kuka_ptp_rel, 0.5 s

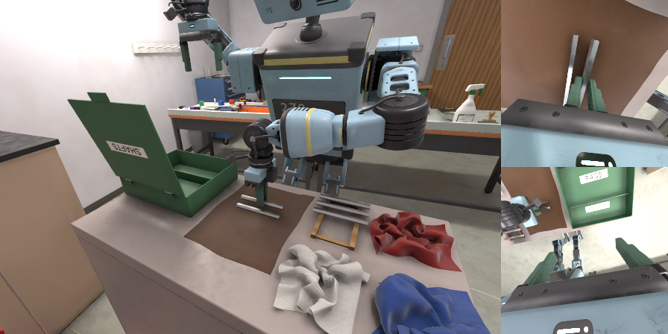R joints 19 134 39 119 141 -89 47, 338 -269 396, 0 0 -100, 0 -100 0, 110. L joints 104 8 -97 94 78 -82 -4, 432 -33 27, 0 0 -100, -100 1 0, 13. Torso joints 416. Base. Camera 946 226 420, -78 -44 -44, -47 88 -5

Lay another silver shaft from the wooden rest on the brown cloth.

L: PTP_REL {A1 -1.17, A2 -0.36, A3 -0.70, A4 -0.94, A5 -1.12, A6 0.87, A7 -0.27}
L: GRIP(8.4)
